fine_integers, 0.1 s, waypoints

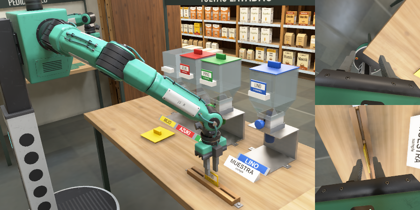R 393 -775 73, 1 0 -100, 100 -2 1, 27. L 425 358 361, 0 1 -100, 46 -89 -1, 60. Base. Camera -245 -1495 710, 48 80 -36, 84 -54 -8
39317,-77476,7301,22351,21978,214,2714,42460,35844,36090,-30470,-7348,-59,5968,0,0,0

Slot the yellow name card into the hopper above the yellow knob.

39238,-77507,6582,22342,21964,199,2714,42427,35888,36108,-30460,-7488,-48,5968,21,1,3
